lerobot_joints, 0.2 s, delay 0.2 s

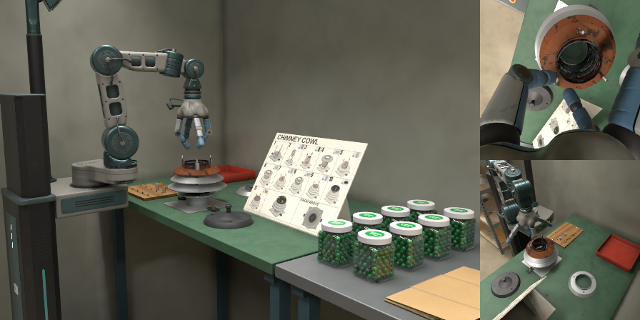R joints 77 -59 -15 117 -1 78 5, 341 -234 229, 0 1 -100, 94 -35 0, 21, tips 0 -20 157, 124 0 138, 0 20 157, -124 0 138. Torso joints 582. Base. Camera -610 -1707 437, 61 78 -15, 78 -62 -1
{"j1.pos": 76.7, "j2.pos": -59.4, "j3.pos": -14.9, "j4.pos": 117.2, "j5.pos": -1.4, "j6.pos": 78.0, "j7.pos": 4.5, "grip.pos": 13, "thumb_x.pos": 0.0, "thumb_y.pos": -20.3, "thumb_z.pos": 157.3, "index_x.pos": 123.8, "index_y.pos": 0.0, "index_z.pos": 137.9, "middle_x.pos": 0.0, "middle_y.pos": 20.2, "middle_z.pos": 157.1, "ring_x.pos": -123.8, "ring_y.pos": 0.0, "ring_z.pos": 138.1, "t1.pos": 581.9, "forward.pos": 0.0, "left.pos": 0.0, "turn_left.pos": 0.0}

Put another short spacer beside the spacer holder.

{"j1.pos": 78.2, "j2.pos": -57.1, "j3.pos": -11.9, "j4.pos": 120.4, "j5.pos": -0.2, "j6.pos": 71.6, "j7.pos": 10.6, "grip.pos": 13, "thumb_x.pos": 0.0, "thumb_y.pos": -20.3, "thumb_z.pos": 157.3, "index_x.pos": 123.4, "index_y.pos": 0.0, "index_z.pos": 138.4, "middle_x.pos": 0.0, "middle_y.pos": 19.5, "middle_z.pos": 157.1, "ring_x.pos": -123.1, "ring_y.pos": 0.0, "ring_z.pos": 139.0, "t1.pos": 581.5, "forward.pos": 0.0, "left.pos": 0.0, "turn_left.pos": 0.0}
